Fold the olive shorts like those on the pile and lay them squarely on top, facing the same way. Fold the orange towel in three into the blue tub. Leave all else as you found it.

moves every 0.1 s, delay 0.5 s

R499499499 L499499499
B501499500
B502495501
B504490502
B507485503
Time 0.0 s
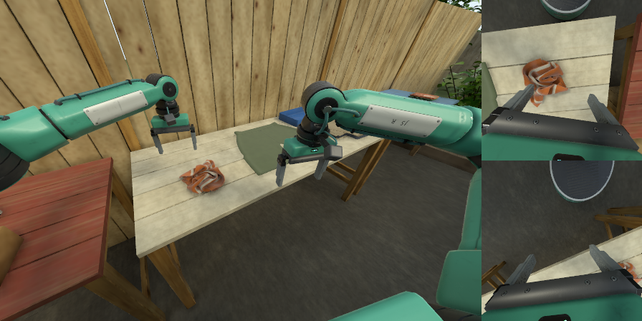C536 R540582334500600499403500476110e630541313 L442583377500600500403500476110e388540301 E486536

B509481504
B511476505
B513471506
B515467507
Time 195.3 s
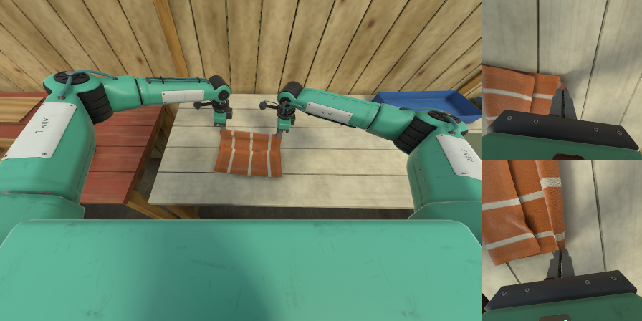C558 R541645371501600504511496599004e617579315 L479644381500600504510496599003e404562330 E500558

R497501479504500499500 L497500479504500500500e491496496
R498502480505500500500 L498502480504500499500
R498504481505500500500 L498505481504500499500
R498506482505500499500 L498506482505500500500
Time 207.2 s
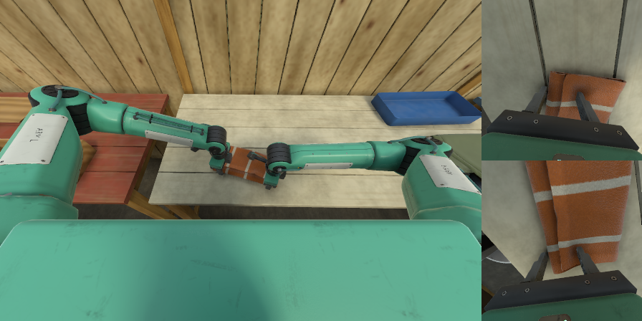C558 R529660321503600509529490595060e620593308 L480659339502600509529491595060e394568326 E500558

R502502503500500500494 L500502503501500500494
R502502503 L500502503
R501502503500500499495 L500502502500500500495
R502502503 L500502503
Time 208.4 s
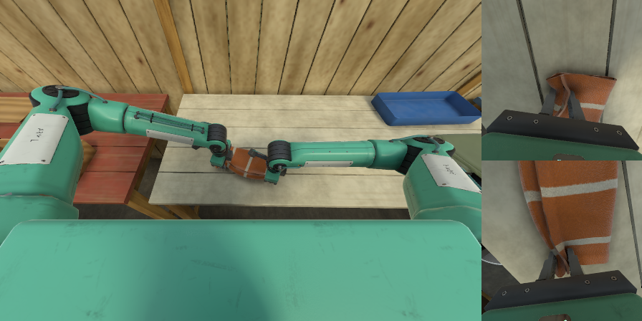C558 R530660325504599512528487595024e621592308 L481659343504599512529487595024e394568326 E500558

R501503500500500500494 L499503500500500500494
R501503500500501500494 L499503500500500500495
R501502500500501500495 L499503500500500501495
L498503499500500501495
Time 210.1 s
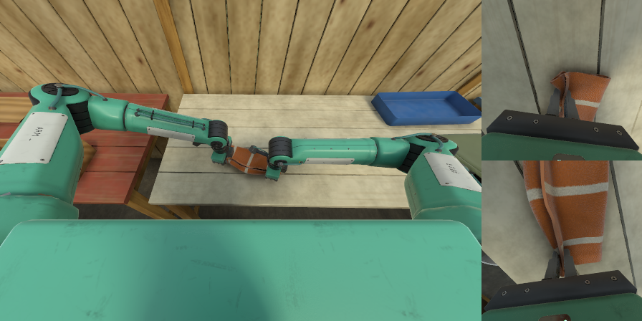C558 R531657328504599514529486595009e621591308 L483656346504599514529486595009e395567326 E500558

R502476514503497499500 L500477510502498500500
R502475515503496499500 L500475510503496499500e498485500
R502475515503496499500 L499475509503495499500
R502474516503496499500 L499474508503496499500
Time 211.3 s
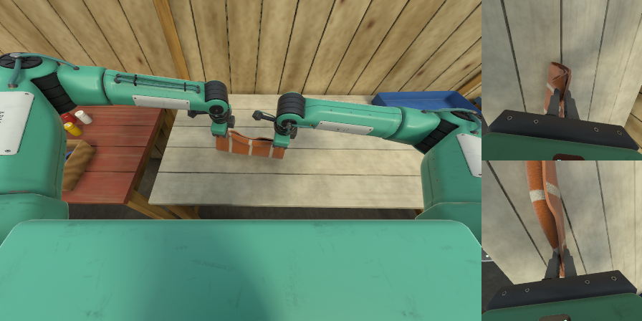C558 R534628348505597524517476595009e623575313 L484627360504597523518477596009e394552326 E500558

R490483519502494499500 L488483509502494499500
R490484518502494500500 L489484508502494499500
R492486516502495500500 L491486507502495500500
R493489513502496500500 L492489506501496500500
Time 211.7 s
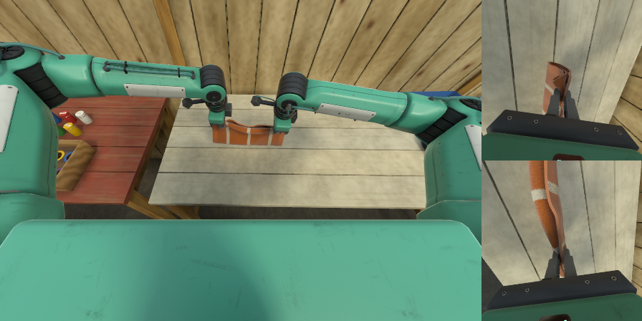C558 R532619358502596528507472596009e621569315 L481618365501596527507473596009e393547325 E500558

R496493507501497500500 L495494502
L498497500501499500500
hold
hold
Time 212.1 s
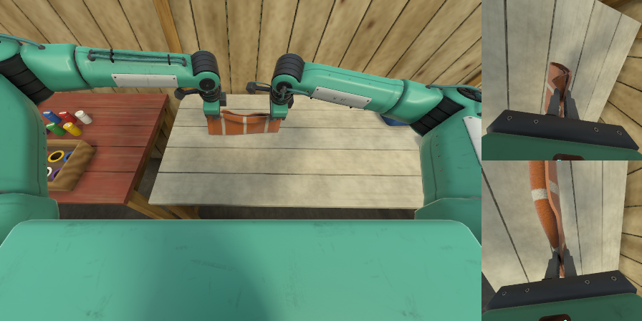C558 R528612366500595530499470595009e617565319 L476611369500596529499471596009e390543323 E500558

hold
hold
hold
B500498500
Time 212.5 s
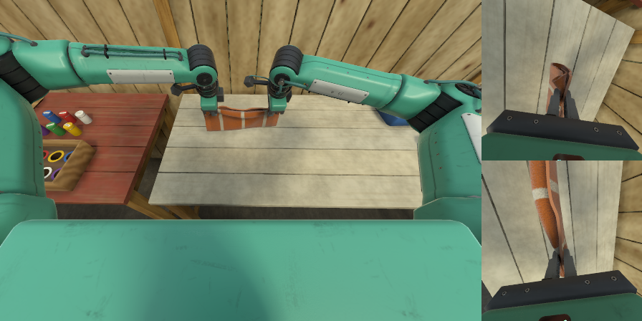C558 R526610369499595531496469595009e615563320 L474609370499595530497470595009e389542322 E500558

B500494500
B501489500
B501484500
B501479500
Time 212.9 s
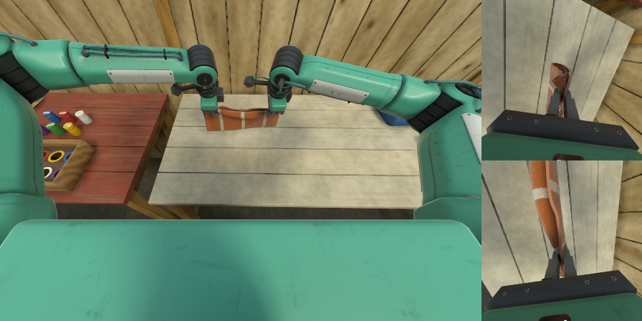C558 R526610369499595531496469595009e615564320 L474609370499595530497470595009e389542322 E500558

B502475500
L501499498 B502470500
B502467500
B502462500
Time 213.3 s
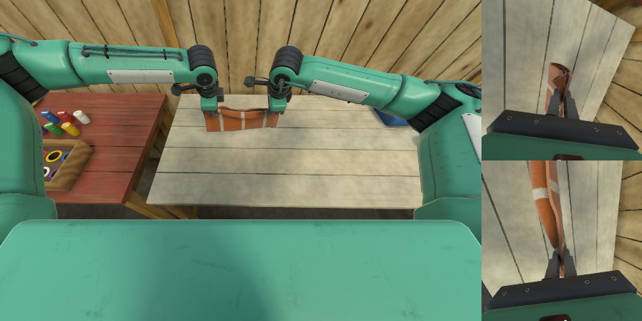C558 R527610369500595531496469595009e615564320 L475609370499595530497470595009e388542322 E500558

B503458500
B503454500
B503451500
B503447500
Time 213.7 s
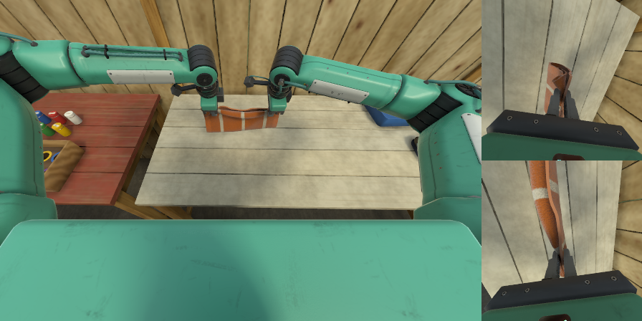C558 R527610369499595531496469595009e613564320 L474609370499595530497470595009e387542322 E500558

B504445500
B504441500
B504438501
B504436500
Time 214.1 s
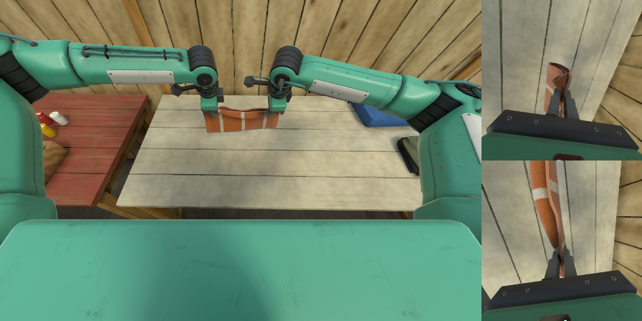C558 R527610369499595531496469595009e612564320 L474609370499595530497470595009e386542322 E500558

B504433500
B504431500
B504430500
B505429500
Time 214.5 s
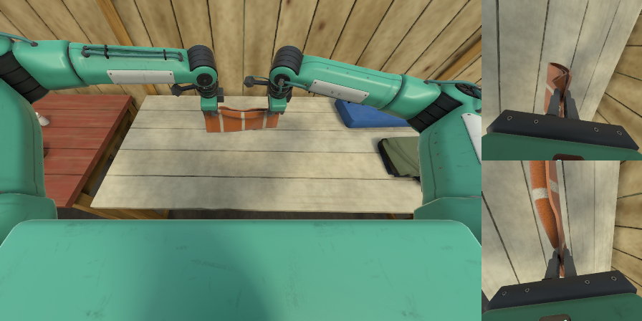C558 R527610369499595531496469595009e612564320 L474609370499595530497470595009e385542322 E500558

B505428500
B504428500
B504428500
B505427500
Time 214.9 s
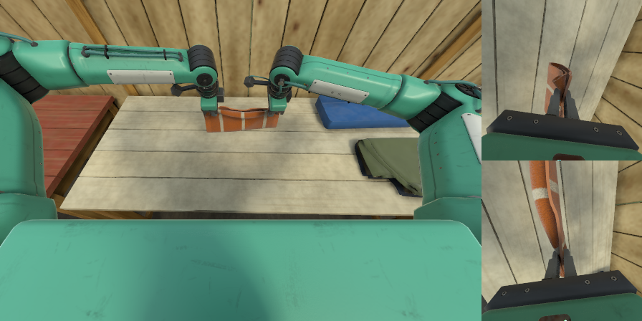C558 R527610369499595531496469595009e611564320 L474609370499595530497470595009e385542322 E500558

B505428500
B504427500
B504429501
B505430500
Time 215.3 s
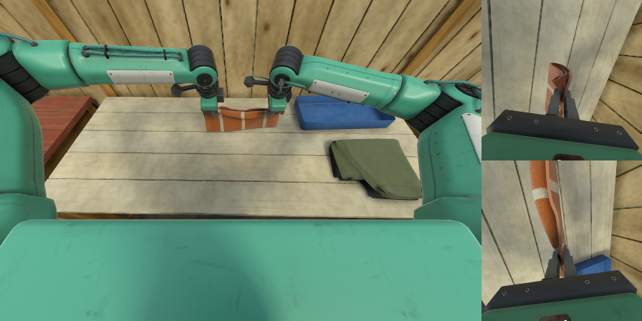C558 R526610369499595531496469595009e611564320 L474609370499595530497470595009e384542322 E500558

B505431500
B504432500
B504435500
B504437500
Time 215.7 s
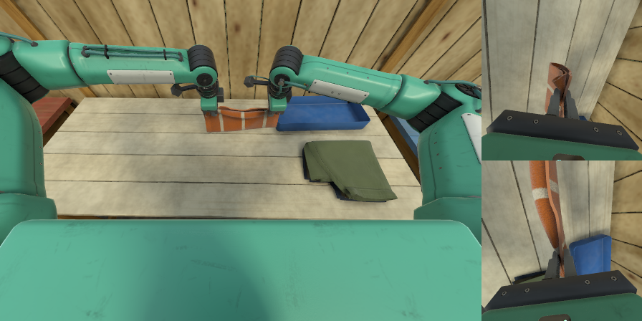C558 R526610369499595531496469595009e611564320 L474609370499595530497470595009e384542322 E500558

B504440500
B503442500
B503447500
B503450500
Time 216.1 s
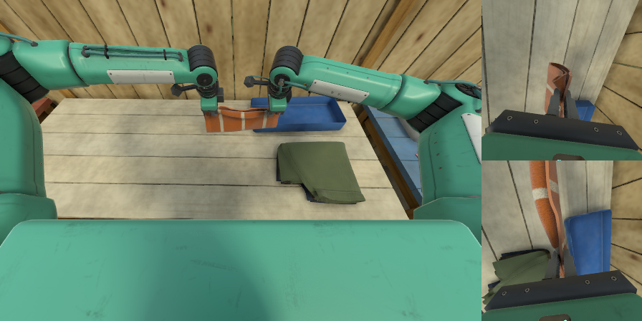C558 R526610369499595531496469595009e611564320 L474609370499595530497470595009e385542322 E500558

B503453500
B503456500
B503460500
B502465500
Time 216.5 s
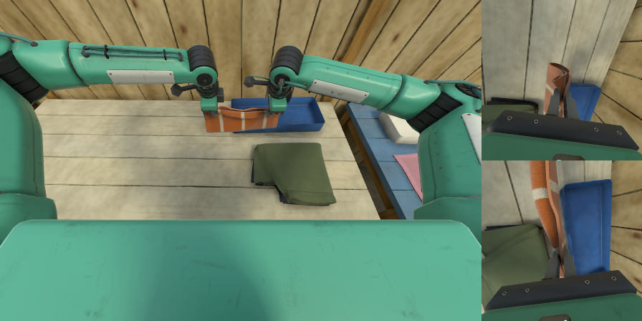C558 R526610369499595531496469595009e611564320 L474609370498595530497470595009e385542322 E500558

R498499499 B502468501
B502473501
B502478500
B501483500
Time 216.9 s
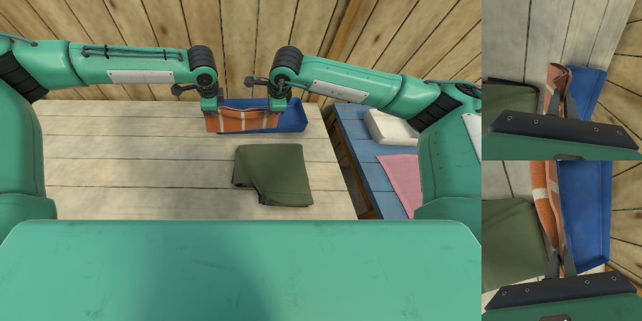C558 R526610369499595531496469595009e612564320 L474609370498595530497470595009e386542322 E500558

B501487500
B500491500
hold
hold
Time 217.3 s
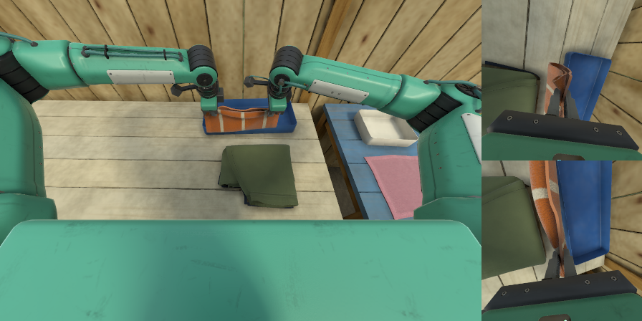C558 R526610369499595531496469595009e613564320 L474609370498595530497470595009e387542322 E500558

hold
hold
hold
hold
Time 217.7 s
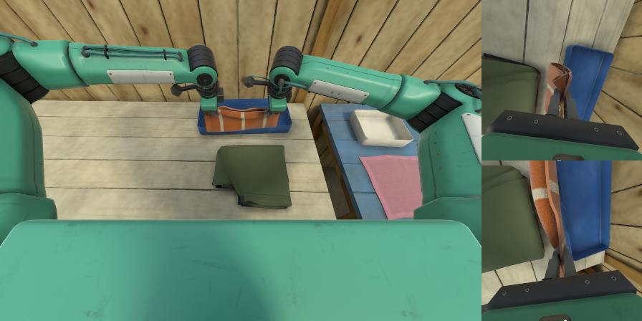C558 R526610369499595531496469595009e614564320 L474609370498595530497470595009e388542322 E500558

hold
R501499507501499500500 L500499507501500500500
R501499515502500500500 L501499515502500500500
R502499519503500500500 L502499519503499500500
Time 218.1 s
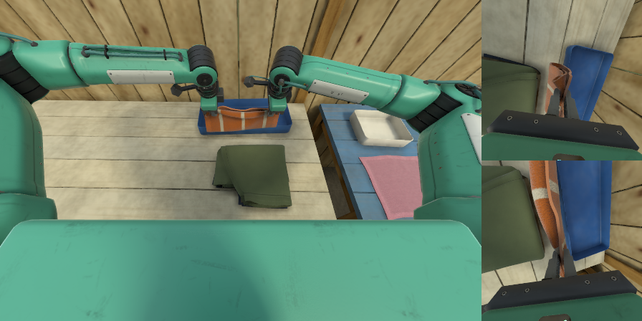C558 R526610369499595531496469595009e615564320 L474609370499595530497470595009e389542322 E500558

R502499521504499500500 L502499521504499500500
R502499522504499500500 L502499522504500500500
R502499523504500500500 L502499522504500500500
R503499523504500500500 L502499523504500500500
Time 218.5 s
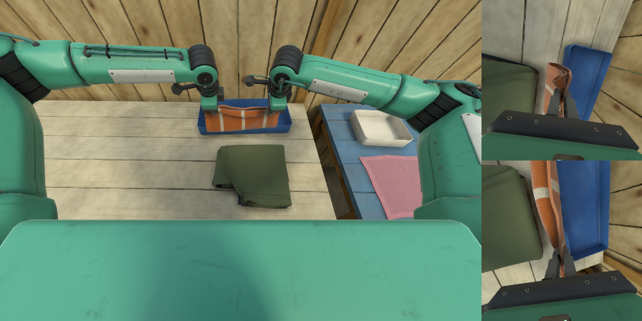C558 R527610372499595531496469595009e615564320 L474609373499595531497469595009e389542323 E500558

R503500524504500500500 L502500525504500500500e512502506
R502500525505500500500 L502500525505500500500e513500506
R502500526505499500500 L502500525505500500500
R502500525505499500500 L502500525505500500500
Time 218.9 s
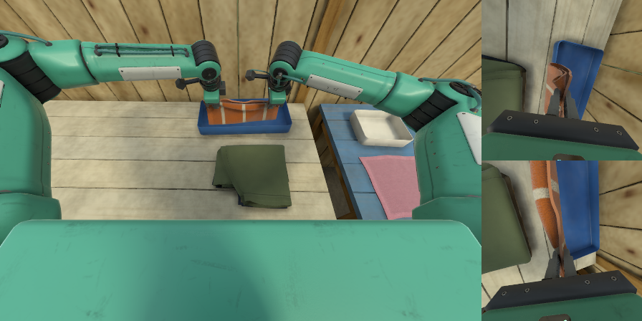C558 R527610380499594535496465594009e613564321 L475609381498594535497465594009e392543324 E500558

R501501525505500500500 L501501525506500500500
R501501524505500500500 L500502524506500500500
R501502524506500501500 L500502524505500500500
R501505525506500501500 L500504525505500500500
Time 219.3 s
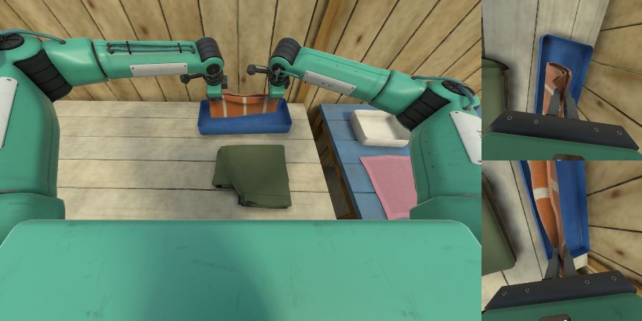C558 R528611393499591541496459591009e610564322 L476609394498591540497460591009e396544326 E500558

R500508526506500500500 L501508526506500500500
R500511526506500500500 L500512526506500500500e515511506
R501513525506500500500 L499513525506500500500e514511505
R500515523506500500500 L500515522506500500500e514514505
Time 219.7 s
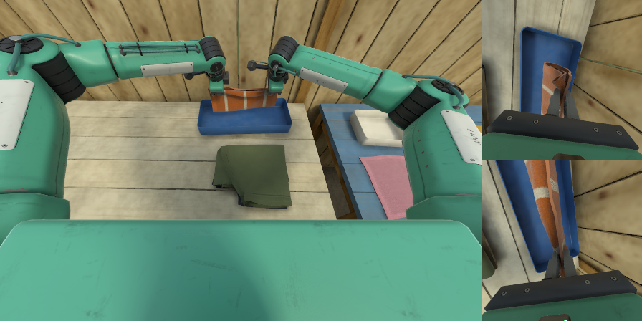C558 R529612405498589546496454588009e607565324 L477611405498588547497453588009e401546328 E500558

R500517521506500500500 L500517520506500500500
R500517516506500500500 L500517517506500500500
R501517513506500500500 L500517513506500500500
R501517509505500500500 L500517509505500501500
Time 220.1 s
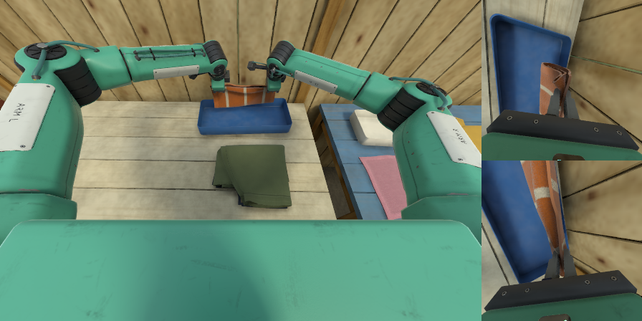C558 R529616417498585553497447585009e603567326 L477615417498585553497447585009e406550330 E500558

R500518506504500500500 L500517506504500501500
R500517504503500500500 L500517504504500500500
R500518502502500500500 L500518501
R500516499501500500500 L499517499
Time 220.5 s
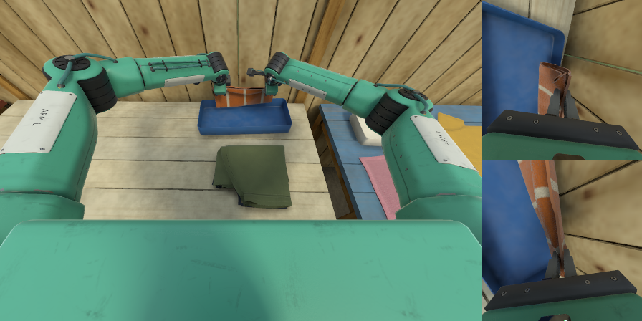C558 R529625426498580560497440580009e598572327 L477624426498581559497441581009e411556332 E500558

R500514495499500500500 L499515495499500500500e506506501
R500513489497500500500 L500512489497500500500e501504499
R500511484496500500500 L500509484496500500500e498506499
R500510483495500500500 L499510483495500500500e498506499
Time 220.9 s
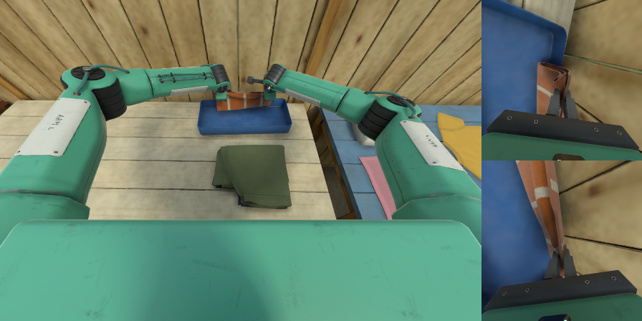C558 R529633429498578563497437578009e596577327 L477632429498578563497437578009e414562333 E500558

R499510484494501500500 L499511484494500500500e500504499
R499511485493500500500 L500512485493500500500
R499511485491500499500 L500511485491500499500
R500511486491500499500 L500511486490500499500
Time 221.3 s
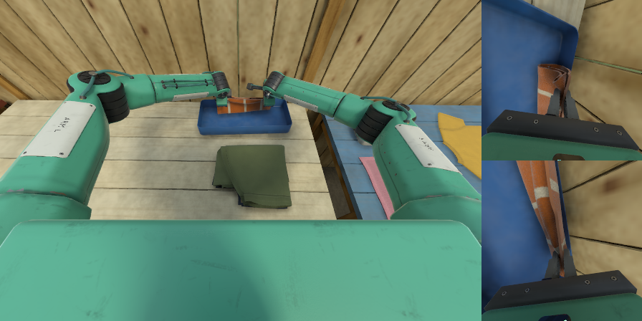C558 R529640426498580560497440580009e595580326 L477639426498580560497439580009e414564332 E500558

R499510487491500500500 L499510487490500500500
R500509489490500500500 L500508489491500500500
R500507490490500500500 L500507490491500500500
R500506491491500500500 L499507491491500500500
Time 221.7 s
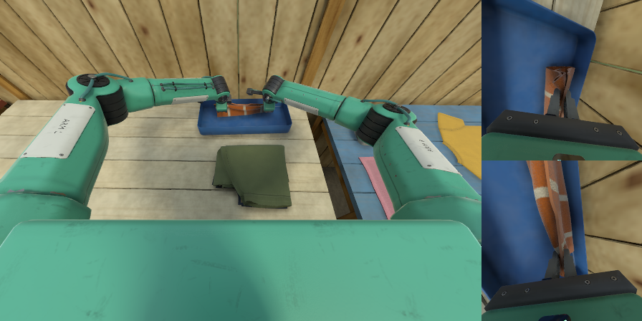C558 R529645420498585552497447585009e597581325 L477644420498585553497447585009e413566332 E500558

R500506492491500499500 L499506491491500499500
R500505493491500499500 L500505492491500499500
R500504493492500500500 L499504493492500500500
R500503494493500500500 L500503494493500500500
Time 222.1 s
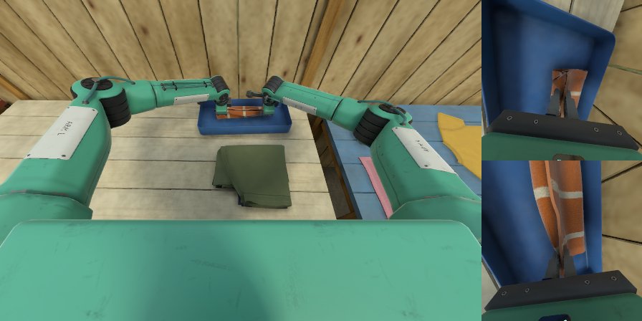C558 R529650415498592540497460592009e595582326 L477649415498591540497460591009e413568332 E500558

R500503494494500500500 L500503494493500500500
R500502495494500500500 L500503495493500500500
R500502496494500499500 L500502496494500500500
hold
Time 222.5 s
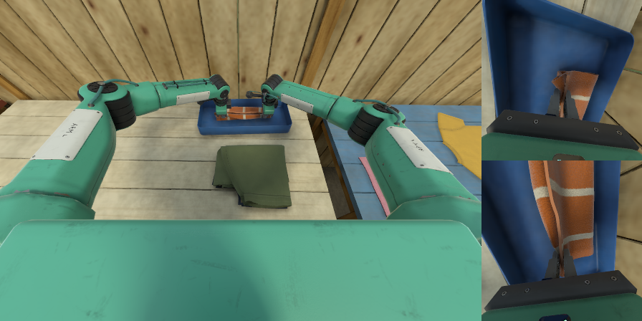C558 R529653412499596528497472596009e592583327 L477652412499596528497472596009e416570332 E500558

R499499498499500500500
hold
hold
hold
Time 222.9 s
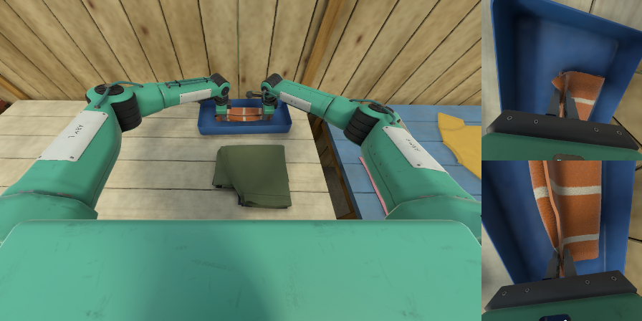C558 R529655410499598519497481598009e589583328 L477653411499598519497481598009e418572332 E500558

hold
R500499498497500500500 L499499496497500500500
R500499496496500500500 L499499494495500499500
R500498495495500500500 L500499493495500499500
R500498495496500499517 L500499492496500500517
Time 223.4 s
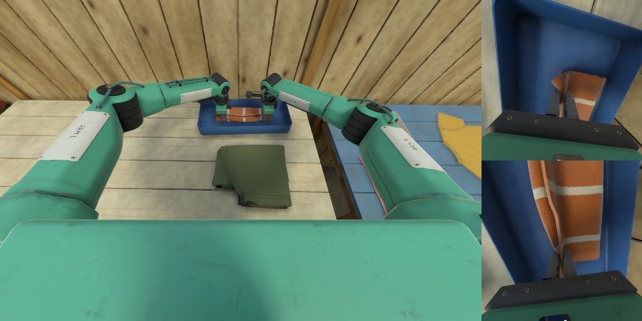C558 R529655410499598517497483598009e588583328 L477654410499598517497483598009e419573333 E500558

R500498493496500499500 L500499491496500500500
R500498489495500500537 L499498490495500500525e506499502
R501498488495500500500 L500498488495499500500
R501498488495500500508 L501497488495500500508
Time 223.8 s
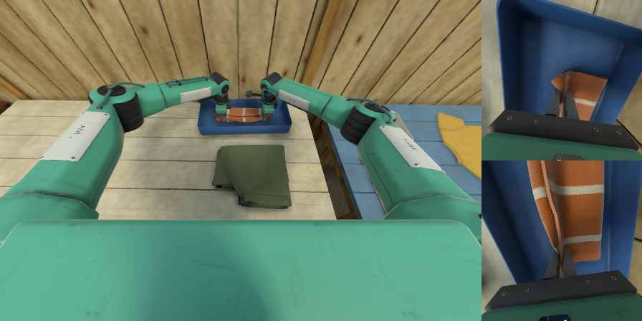C558 R529655409499599514497486599009e587583328 L477654409500599513497487599009e419573332 E500558

R500498490495500500500 L500497490495500500500
R500497494496500500500 L500497494496500500500
L500498496497500500500
R500497498499500500500 L500498498
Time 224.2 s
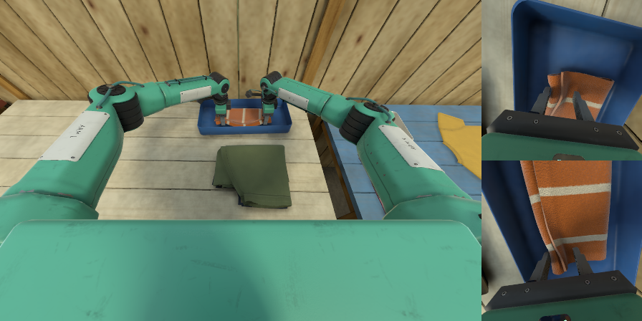C558 R529654406500600507497493600046e586583328 L477653406500600507497493600046e420572332 E500558

R500493498 L500493500
R500486500 L500486501
R500479500 L499478501
R500474500500500500504 L500473500500500500504
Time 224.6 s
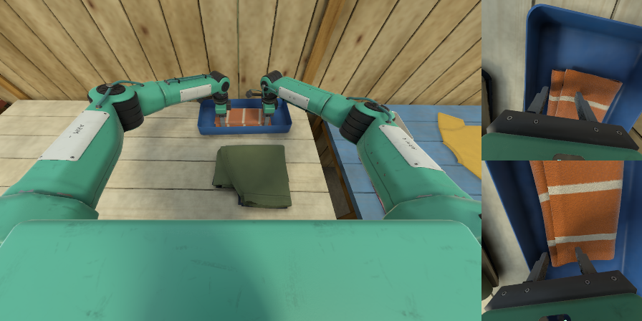C558 R529654403500600501497499600054e586583328 L477653402500600500497500600054e420572333 E500558

R500469499 L500469499
R500468497 L500469498e497484500
R500480497 L499481497
hold
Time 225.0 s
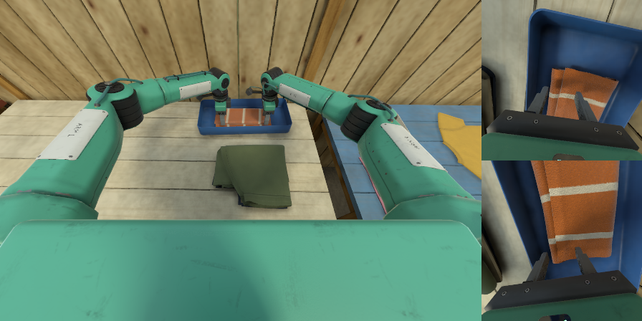C558 R529650403500600500496500600054e586581329 L477649403500600499497501600054e420571333 E500558

L500499499
hold
hold
hold
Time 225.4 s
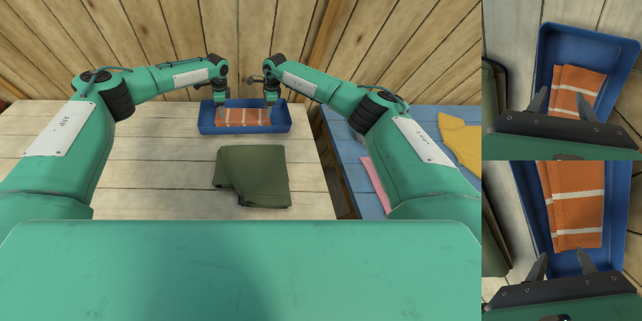C558 R529637403500600500497500600058e589575330 L477636403500600500497500600058e417564333 E500558

hold
R503491496500500500505 L497492496501500500505
R506483492500500500511 L494484493501500500511
R508478488 L491479490
R509477486500500500507 L490478487500500500507
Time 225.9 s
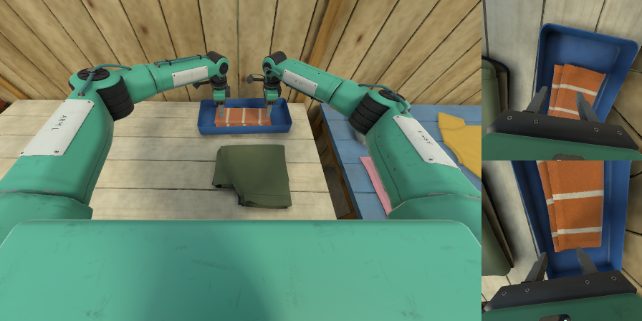C558 R529637403500600500496500600058e589575330 L477635403500600499497501600058e417563333 E500558

R511476485 L489476486
R512475483500500500509 L487475484500500500509e481486495
R514475481 L485474482
R515476478500500500506 L484475479500500500507
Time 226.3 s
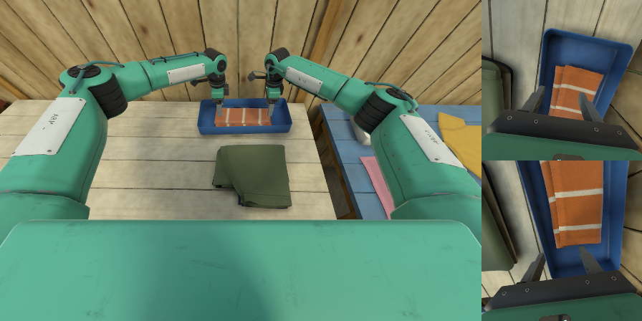C558 R531632401500600500497500600069e592573329 L476631401500600500497500600069e414561332 E500558

R516477476 L482477477
R517478475500500499504 L481478476499500500503
R518479473 L480479474e473488485
R519480470499500500504 L478480471500500500504e471488483
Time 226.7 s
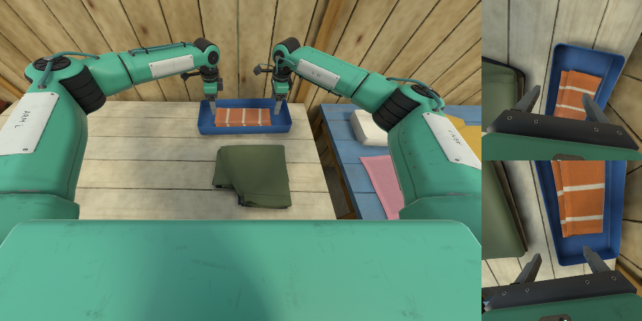C558 R536622394500600500497500600085e601569326 L470621395500600501496499600085e405556330 E500558

R520481468 L478481468e473491483
R521482466500500500503 L477482467499500500504e473492481
R521484465 L476484467
R521485466499500500503 L476486466500500500503
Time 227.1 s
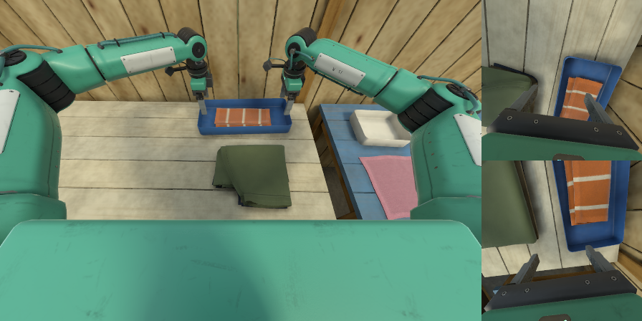C558 R544612384501600501496499600095e612565321 L462611385500600501497499600095e392550325 E500558

R521487465499500500500 L476487466
R520489466500500500503 L477488466
R519491467 L478490468499500500500
R517492470e519494478 L480492470499500500504
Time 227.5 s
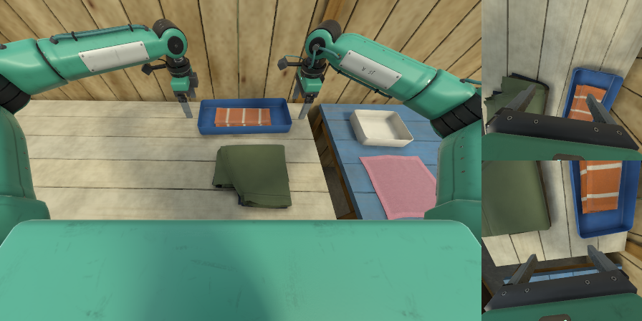C558 R553604370500600501496499600102e625562313 L452603371500600501496499600103e379545316 E500558

R515494474 L482494474e484498480
R513495478 L485496478
R508498486 L491498486
hold
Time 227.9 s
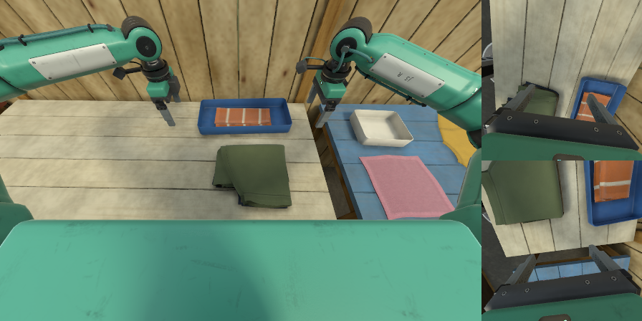C558 R562599355500600501497499600108e636560302 L442598357500600501496499600106e366543305 E500558

L500499500
hold
hold
hold
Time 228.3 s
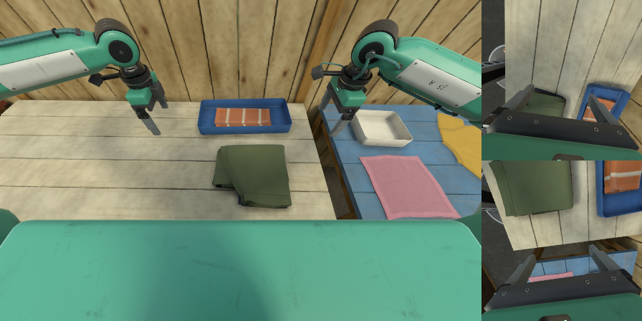C558 R569597345500600501497499600108e644558293 L434596346500600501496499600110e357543295 E500558

R500498497 L500499498
L500499498
hold
R500499499
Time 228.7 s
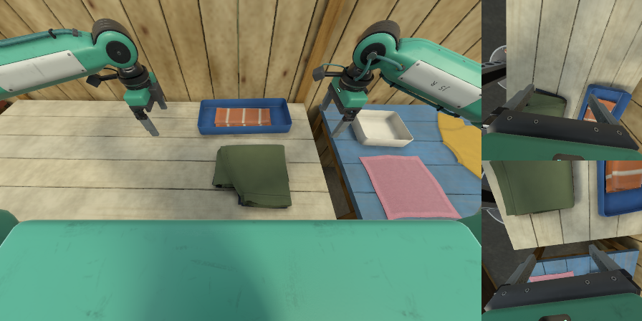C558 R569597345500600500497500600108e645558291 L434596346500600500496500600110e356543294 E500558

hold
hold
hold
hold
